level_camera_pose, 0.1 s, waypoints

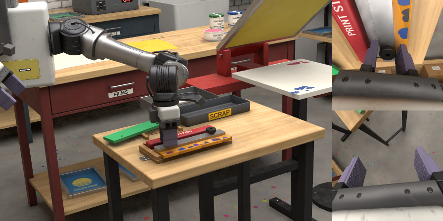R -435 410 1430, 63 77 5, -2 9 -100, 94. L -24 555 1421, 1 100 0, 21 0 -98, 35. Camera 608, -2 32 95, 100 6 0
R391602608563577505498509400094 L494639605501600500521500402035

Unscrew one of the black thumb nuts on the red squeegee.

L494639605501600500453501412035
